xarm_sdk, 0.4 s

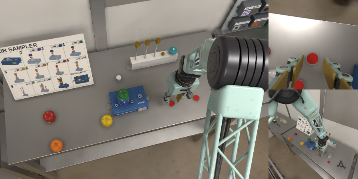R 748 -243 923, 0 2 -100, 0 100 2, 51. Base. Camera 318 148 2151, 39 -15 -91, -25 -97 5
arm.set_servo_cartesian([747.7, -242.9, 923.3, 178.8, -0.3, -179.9])
arm.set_gripper_position(249)
base.move(0.0, 0.0, 0.0)

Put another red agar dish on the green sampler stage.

arm.set_servo_cartesian([747.2, -243.7, 908.9, 179.9, 0.0, -179.8])
base.move(0.0, 0.3, 0.0)
